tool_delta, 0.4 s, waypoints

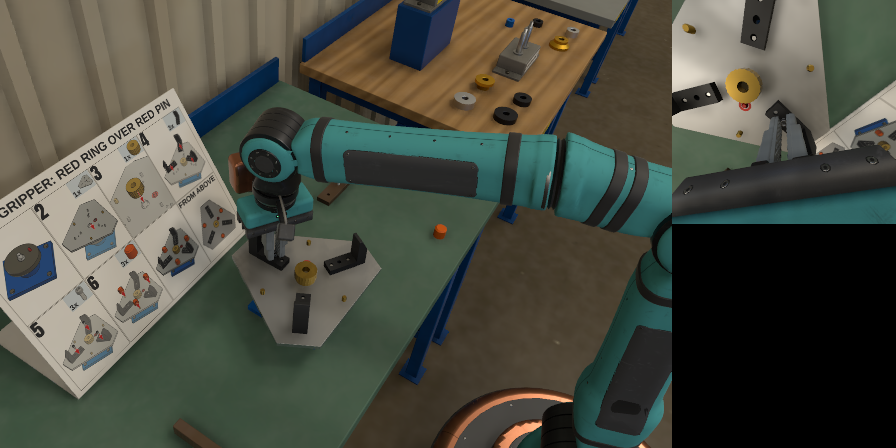R -42 736 644, 0 100 0, -89 0 -46, 9. Base. Camera 832, 6 72 69, 100 -8 0

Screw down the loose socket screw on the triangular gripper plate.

R501500500500501616492 B500500500
